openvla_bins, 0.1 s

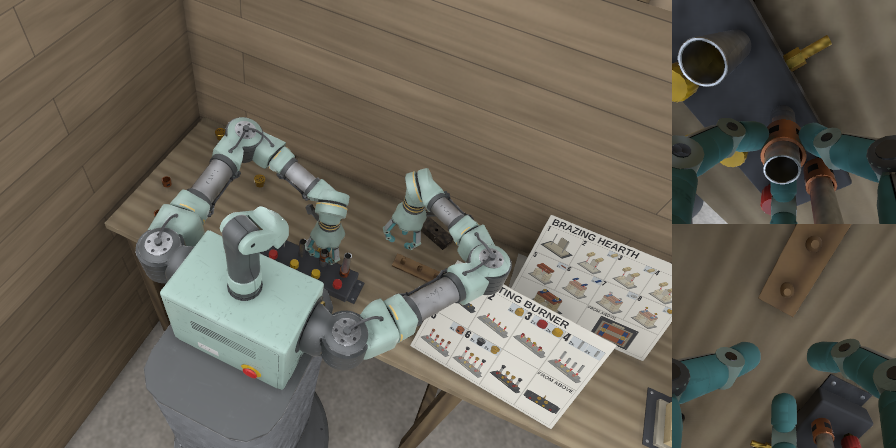R 191 40 1528, -10 58 81, -42 71 -57, 36, tips 0 -26 146, 23 13 146, -23 13 147. L -33 87 1527, -10 58 81, 42 -71 56, 23, tips 0 20 146, 18 -10 146, -17 -10 146. Base. Camera 2232, 10 -58 -81

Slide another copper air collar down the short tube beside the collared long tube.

128 128 128 128 128 128 65 128 128 128 128 128 128 128 128 128 128 131 132 128 128 128 15 128 128 128 127 127 129 128 128 128 128 128 128
